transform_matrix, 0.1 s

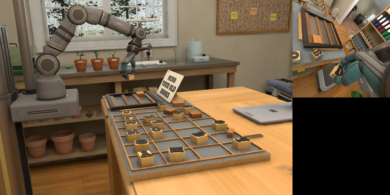R 437 -7 95, 7 4 -100, -83 -56 -8, 29, tips 13 18 104, 17 60 105, 3 61 105. Base. Camera 222 -1319 297, 21 95 -23, 97 -23 -4
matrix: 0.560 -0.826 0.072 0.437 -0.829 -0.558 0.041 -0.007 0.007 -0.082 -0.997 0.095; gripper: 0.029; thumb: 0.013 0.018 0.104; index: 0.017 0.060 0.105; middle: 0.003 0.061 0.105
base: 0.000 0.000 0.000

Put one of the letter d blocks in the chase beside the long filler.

matrix: 0.292 -0.952 0.097 0.415 -0.956 -0.291 0.024 -0.069 0.005 -0.099 -0.995 0.094; gripper: 0.015; thumb: 0.014 0.031 0.102; index: 0.017 0.052 0.103; middle: 0.003 0.056 0.104
